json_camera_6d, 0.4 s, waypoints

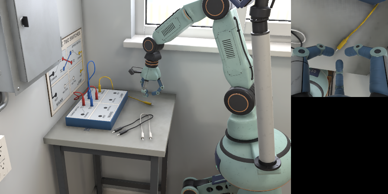R 15 -10 1454, -8 89 45, 44 -37 82, 26, tips 0 -21 132, 18 10 132, -18 10 132. Base. Camera 1465, 1 -90 -43
{"arm": {"position": [0.015, -0.010, 1.454], "rotation": [-0.895, -0.263, 0.361, 0.439, -0.371, 0.818], "gripper": 0.026, "thumb": [0.000, -0.021, 0.132], "index": [0.018, 0.010, 0.132], "middle": [-0.018, 0.010, 0.132]}, "base": [0.000, 0.000, 0.000]}

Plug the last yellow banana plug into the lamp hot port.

{"arm": {"position": [0.013, 0.032, 1.489], "rotation": [-0.832, -0.251, 0.494, 0.554, -0.345, 0.758], "gripper": 0.026, "thumb": [0.000, -0.021, 0.132], "index": [0.019, 0.010, 0.132], "middle": [-0.019, 0.010, 0.132]}, "base": [0.000, 0.000, 0.000]}
